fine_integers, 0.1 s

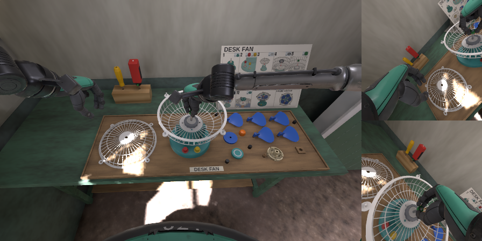R 467 -35 1026, 3 1 -100, 93 36 3, 10, tips 14 33 124, 23 56 125, 6 60 126, -10 41 60, -22 40 54. L 410 253 1091, 0 0 -100, -98 22 0, 23, tips 15 -28 124, 24 -66 125, 7 -65 126, -10 -40 66, -21 -39 60. Base. Head 0 49. Camera 88 0 1426, 64 0 -77, 0 -100 0
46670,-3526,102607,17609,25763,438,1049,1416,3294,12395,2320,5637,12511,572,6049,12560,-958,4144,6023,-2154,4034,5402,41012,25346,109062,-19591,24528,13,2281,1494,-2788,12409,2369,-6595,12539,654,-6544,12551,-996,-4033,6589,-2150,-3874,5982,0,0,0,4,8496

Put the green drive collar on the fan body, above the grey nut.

46584,-3520,101974,17619,25760,435,0,1519,3604,12393,2284,5561,12456,570,5834,12486,-972,4186,5983,-2154,4034,5503,40995,25382,108999,-19594,24529,16,2242,1497,-2829,12405,2367,-6600,12538,653,-6496,12546,-998,-4094,6567,-2116,-3857,5905,-7,7,1,6,8486
